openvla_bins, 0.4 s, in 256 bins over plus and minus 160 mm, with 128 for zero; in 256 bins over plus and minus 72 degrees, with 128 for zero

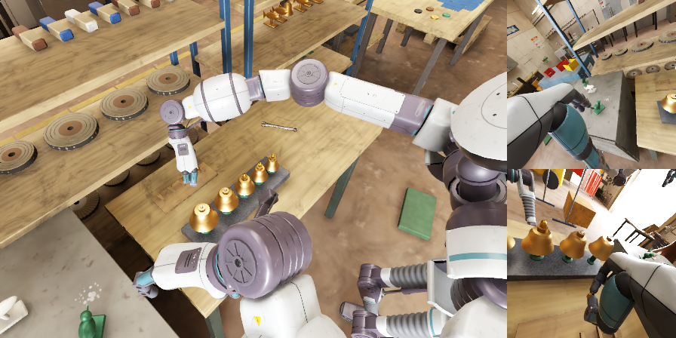R -223 37 1122, -4 64 77, 21 75 -62, 0, tips 24 43 133, 27 70 136, 9 55 80. L -105 207 545, -3 63 78, 99 9 -4, 119, tips 21 14 152, 30 -130 154, 6 -130 154. Base. Camera 992, 3 -64 -77

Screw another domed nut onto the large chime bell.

145 126 110 129 96 88 0 128 128 128 128 128 128 128 128 128 128 128 128 128 128 128 255 128 128 128 128 128 128 128 128 128 128 128 128
